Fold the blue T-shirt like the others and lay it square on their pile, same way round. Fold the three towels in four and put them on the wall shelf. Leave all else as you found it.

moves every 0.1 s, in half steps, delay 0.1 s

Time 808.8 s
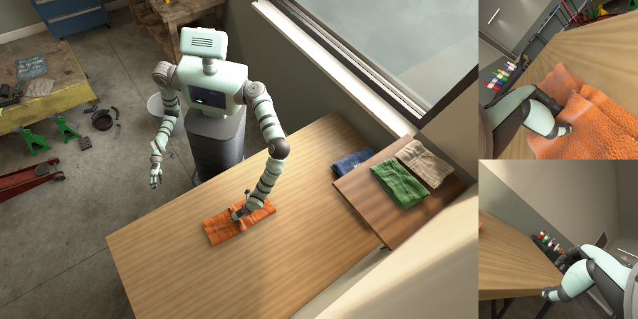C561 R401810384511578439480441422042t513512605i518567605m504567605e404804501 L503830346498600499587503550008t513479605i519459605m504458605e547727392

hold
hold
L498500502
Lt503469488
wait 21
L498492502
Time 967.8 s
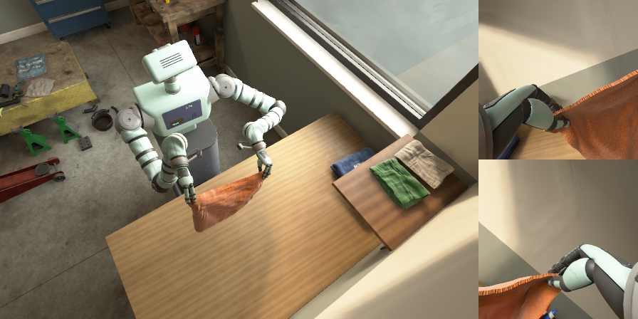C561 R464710328518577439525436427000t511531605i519543606m501542606e421758365 L532753373495582442431539561000t513471606i517457606m507459606e555755471

R491546508515490505500 L518482519517508484500
R492546510515492505500 L518482519517506484500
R492546510515492505500e491530518 L516484519518506486500
R492546510513490505500e489530517 L511482516516506487500
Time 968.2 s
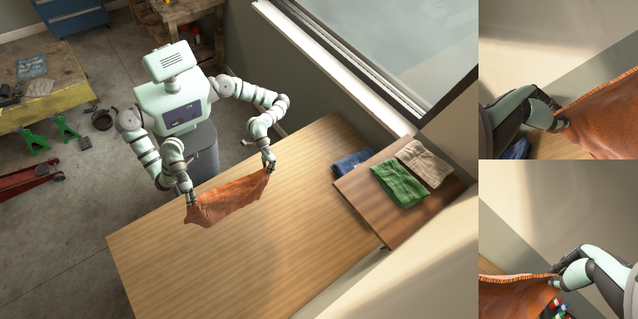C561 R462721330519584449533446422000t511531605i519543606m501542606e422765371 L537750377503588453440539570000t513471606i517457606m507459606e558747474

R490546510513490505500t504525490e492530520 L505482513514504487500
R490546510513490505500 L502484512512504489500
R490546510513492503500 L502482512512504489500
R490548510513492503500e480528512 L500482512510504490500
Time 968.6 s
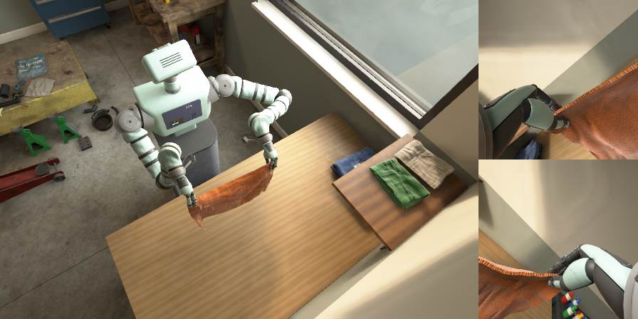C561 R461732333519589460541455420000t511531605i519543606m501542606e420772375 L540747380510592463446537576000t513471606i517457606m507459606e559740475

R490546510513490505500e470524502 L500482510510506490500
R492542510513492503500e469520498 L500484510510506490500
R493524506509496502500 L497490507507502493500
L496494503
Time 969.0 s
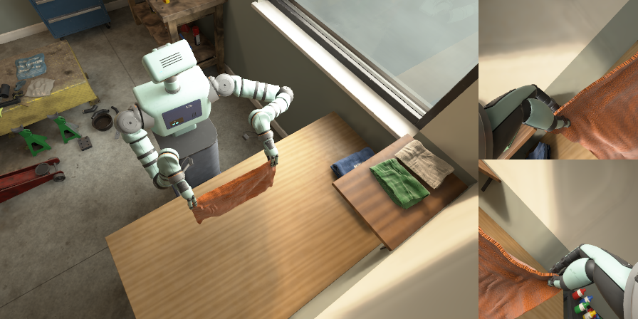C561 R460743335519593470547464419000t511531605i519543606m501542607e414778377 L541744383517594470452534581000t513471606i517457606m507459606e560736475

hold
hold
hold
hold
